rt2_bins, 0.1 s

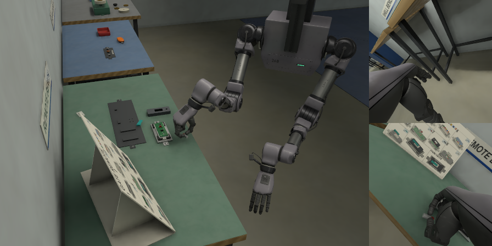R 604 -326 821, 0 0 -100, 80 -60 0, 0, tips 15 35 109, 21 54 110, 5 44 67, -12 41 60, -27 38 55. L 623 27 596, 0 0 -100, -100 -1 0, 96, tips 15 12 123, 26 -105 124, 5 -106 125, -16 -106 122, -40 -102 103. Base. Camera 1644 136 1673, -75 -33 -57, -41 91 0

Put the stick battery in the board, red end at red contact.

0 128 128 129 128 128 128 255 128 128 128 128 128 128 128 128 128 128 128 128 128 129 127 128 128 128 128 128 128 0 128 128 128 128 128 128 128 128 128 128 128 128 128 128 128 128 128 128
